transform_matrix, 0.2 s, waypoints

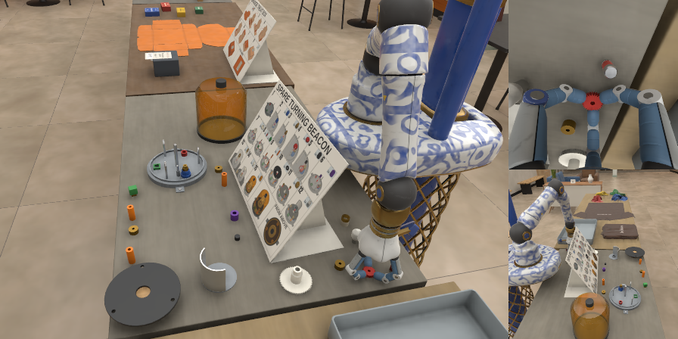R 221 403 -1, -1 0 -100, 33 94 -1, 23, tips 0 -20 132, 16 9 132, -17 9 132. Base. Camera 635 894 722, -20 -77 -60, -97 23 4
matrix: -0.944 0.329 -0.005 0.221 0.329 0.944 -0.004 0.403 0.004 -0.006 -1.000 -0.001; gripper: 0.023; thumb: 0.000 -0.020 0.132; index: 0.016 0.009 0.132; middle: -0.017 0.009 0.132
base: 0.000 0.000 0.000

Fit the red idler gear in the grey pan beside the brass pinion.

matrix: -0.944 0.329 -0.006 0.221 0.329 0.944 -0.004 0.403 0.004 -0.006 -1.000 0.015; gripper: 0.008; thumb: 0.000 -0.018 0.131; index: 0.012 0.007 0.130; middle: -0.013 0.007 0.130
